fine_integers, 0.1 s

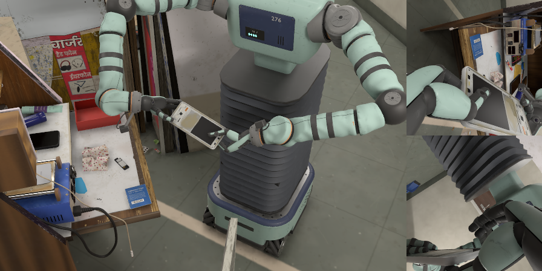R 479 -109 192, 4 100 0, -97 4 -23, 53, tips 18 1 102, 18 67 105, 4 68 105. L 480 6 171, -4 -98 20, -58 18 79, 0, tips 32 -48 95, 16 -43 105, 4 -25 95. Camera 1336 476 1034, -64 -38 -67, -50 87 -1
47939,-10923,19214,-12858,10591,10023,5344,1805,136,10230,1751,6712,10516,408,6768,10503,48045,619,17063,13111,-4561,4937,0,3246,-4834,9549,1621,-4302,10528,441,-2547,9502

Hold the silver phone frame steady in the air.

47819,-13420,19154,-12853,10591,10026,4543,1359,974,10423,1746,6747,10517,400,6789,10506,48048,600,17071,13088,-4557,4946,0,2296,-7612,7084,1419,-640,7840,441,-2523,9479
